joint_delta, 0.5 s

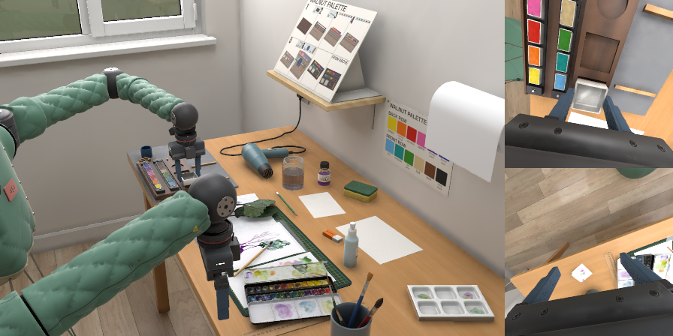R joints 95 85 -79 110 96 -105 25, 608 -608 190, 0 0 -100, 0 100 0, 110. L joints 92 52 -90 121 91 -90 -12, 654 191 61, 0 -1 -100, 99 16 0, 53. Torso joints 459. Base. Camera 483 -1450 857, 21 88 -43, 97 -24 -2

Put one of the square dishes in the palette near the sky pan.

L493501497500492505499490 B500500500
